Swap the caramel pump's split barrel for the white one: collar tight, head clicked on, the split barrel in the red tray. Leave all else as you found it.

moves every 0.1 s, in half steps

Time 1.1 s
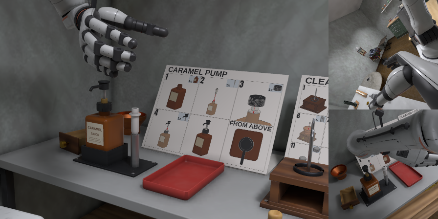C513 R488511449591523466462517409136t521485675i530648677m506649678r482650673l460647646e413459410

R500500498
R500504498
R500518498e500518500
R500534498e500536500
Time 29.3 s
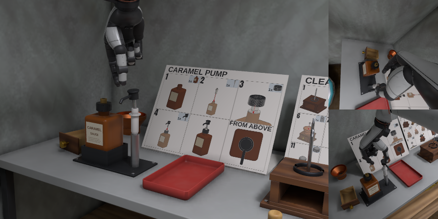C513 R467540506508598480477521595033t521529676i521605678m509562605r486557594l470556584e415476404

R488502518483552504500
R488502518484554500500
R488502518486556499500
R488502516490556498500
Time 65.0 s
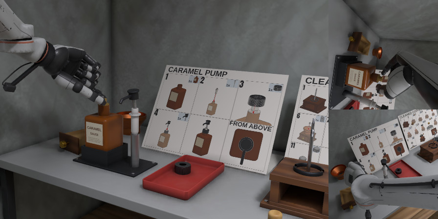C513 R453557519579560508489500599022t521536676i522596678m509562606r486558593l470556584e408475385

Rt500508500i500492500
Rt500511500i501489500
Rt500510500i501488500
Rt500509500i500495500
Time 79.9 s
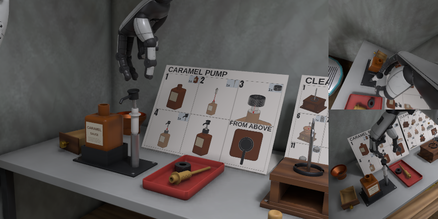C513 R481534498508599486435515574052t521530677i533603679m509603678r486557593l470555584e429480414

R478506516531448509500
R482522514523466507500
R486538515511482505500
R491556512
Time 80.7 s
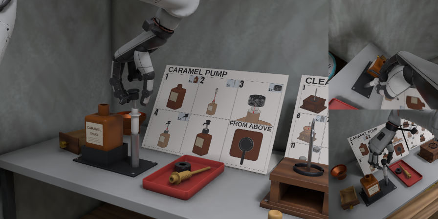C513 R478554505504600506416500554041t522535676i533596678m509599678r486557593l470555584e432481417

R502542500t500503500i500497500m500496500
R502524500t500504500i500497500m500496500
R500508498i500496500m500496500
Rt500504500m500496500
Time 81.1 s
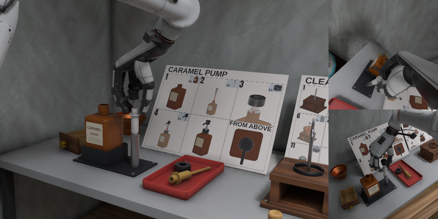C513 R478559506504600506416500555033t522539676i533593678m509595678r486557593l470555584e433482417

Rt500504500i500496500m500496500
Rt499504500i500496500m500496500
Rt499504500i500496500m500496500
Rt500504500i500496500m500496500
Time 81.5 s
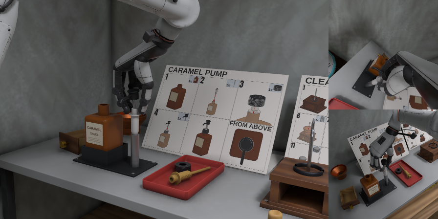C513 R478559506504600506416500555022t521544676i533587678m509589678r486557593l470555584e433482417

Rt500504500i500496500m500496500
Rt500504500i500496500m500496500
Rt500504500i500496500m500496500
Rt500504500i500496500m500495500
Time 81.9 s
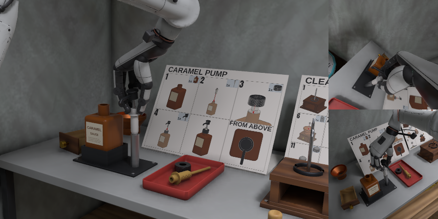C513 R478559506504600506416500555013t521548677i533583678m509583678r486557593l470555584e433482417

Rt500499500i500501500m500495500
Rm500495500
Rm500495500
Rm500495500
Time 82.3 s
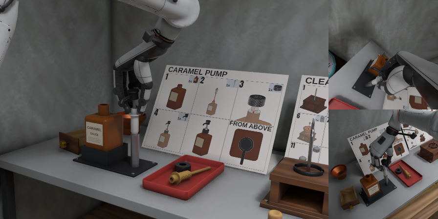C513 R478559506504600506416500555012t521547677i533584678m509577678r486557593l470555584e433482417

Rt500502500m501500500
Rt501508498i500497499m500499498r500500499l501500499
Rt501513496i499495498m500496497r500500496l501501496
Rt501516495i499493498m499494497
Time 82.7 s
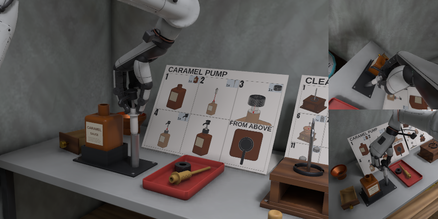C513 R478559506504600506416500555007t522551676i533584678m509575676r486558591l470556581e433482417

Rt501510497i499494498m500497499r500500496l501501496
Ri499493498r500500496l501501497
Rr500501496l501501497
Rr500501496l500501497
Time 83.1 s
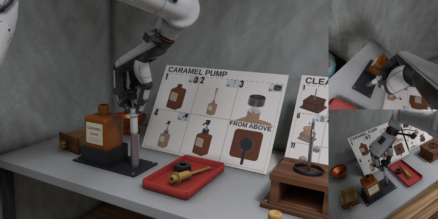C513 R478559506504600506416500555006t522551676i534583678m509575676r486558586l470557578e433482417

hold
Rr499501496l500501497
hold
Rr500501497l500501497
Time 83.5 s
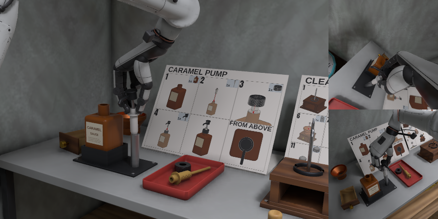C513 R478559506504600506416500555006t522551676i534583678m509575676r486559582l469558574e433482417

R498496498r500502498l500501498
hold
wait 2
Rt500505499i499496499m500499500
Rt499500500i500499500m500499500
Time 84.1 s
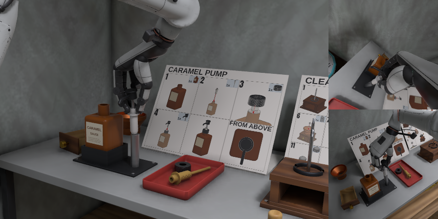C513 R478559506504600506416500555007t521551676i534584678m509575677r486560580l469559572e432482417

Rt500499500i500501500m500501500
Rt500499500i500502500m500502500
Rt500498500i500503500m500503500
Rt500498500i500503500m500503500
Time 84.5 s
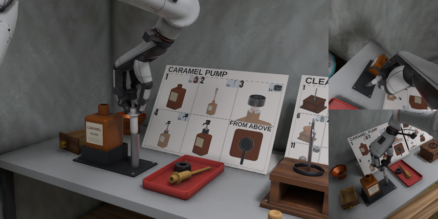C513 R478559506504600506416500555011t521549676i534586678m509577677r486560580l469559572e432482417

Rt500492500i500507500m500514500r500499502l501498504
Rt500494500i500505500m500513501r500497509l500498504
Ri500502500l501497508
Rm500503501r500499504
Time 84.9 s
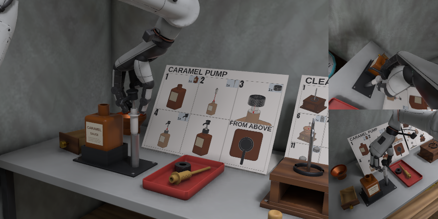C513 R478559505504600506416500555027t521542676i534592678m509590678r486558588l469557578e432482417

R497500495r500500503l500500504
R495500493r500500503l500500503
R495498493t500504500i500495500m500495500r500500505l501500504
hold
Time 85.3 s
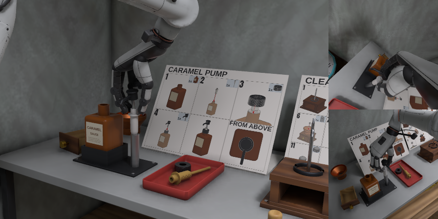C513 R477559505504600506416500555025t521543676i534590678m509590678r486557592l470556584e432481416

Rt500504500i500495500m500495500
Rt500503500i500495500m500495500
Rt500503500i500495500m500495500
Rt500503501i500495500m500495500
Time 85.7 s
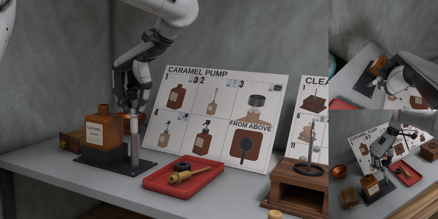C513 R477559505504600506416500555013t521548676i534583678m509583678r486558594l470556585e432481416

Rt500503501i500495500m500495500
Rt500499500i500494500m500499500
Rt500504499i499499499m500498499
Rt501511497i499497498m499496498r500500498l500500498
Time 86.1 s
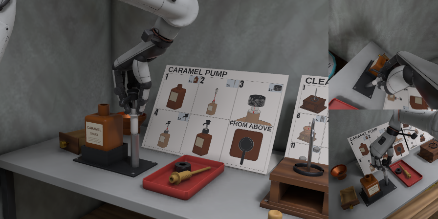C513 R477559505504600506416500555011t521546677i534578679m509581679r486558594l470556585e432481416

Rt502517495i499496498m499494497r500500496l500500496
Ri499494498r500500496l501500496
Rt501513496i498493497m500493497r500500496l501501496
Rt501512497i498492497r500500496l501501496
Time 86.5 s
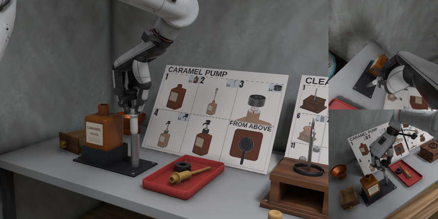C513 R477559505504600506416500555008t521551676i534580678m509580678r486557589l470556580e432481416

Rr500501496
Rr500501496l500501497
hold
R500494500r499501496l500501497
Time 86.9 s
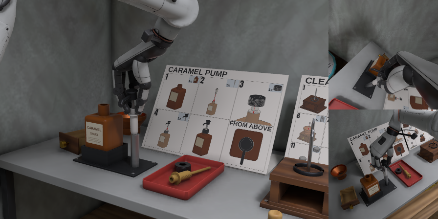C513 R477559505504600506416500555008t521550677i535580678m509580678r486558584l470558576e432481416

R502488502
R503478503r499501497l500501497
R502464500
R500442498m500494497r500502498
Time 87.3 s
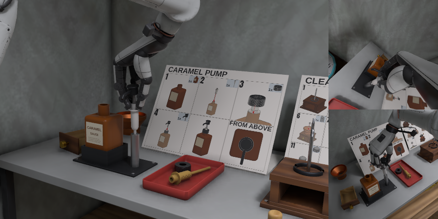C513 R478554505504600506416500555008t521550677i535580678m509580678r486559580l469559573e432482417

R498420498
R496402499t501513496r500502499
R491396502t501515495i497491497m499493497
R481394510t501517495i497490497m499492497
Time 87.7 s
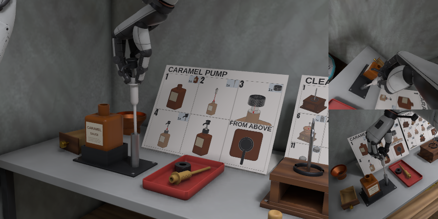C513 R477538505504600506416500555008t521550677i535580678m509580678r486561579l469559572e432481417

R472398516i497489496m500492496
R457410525500500502500t503516495m500491496
R444428532501500504500i498491497
R434454538501500506500
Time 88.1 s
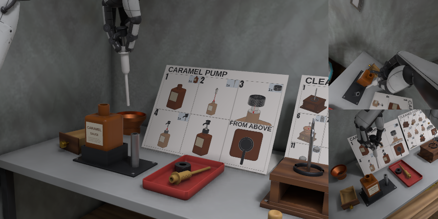C513 R469515511503600507416499554007t520551677i534578678m509580678r486561579l469559572e432483420

R429474542500500508500
R438496537501500506500
R457512525503500505500
R477516511
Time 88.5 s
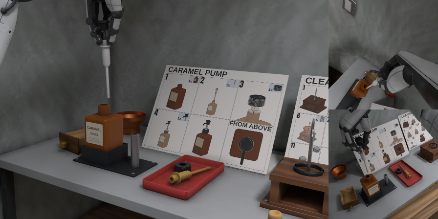C513 R457513518499600506416496554007t520551676i534579678m509580678r486561579l469559572e429483423

R489510502
hold
hold
R500498498
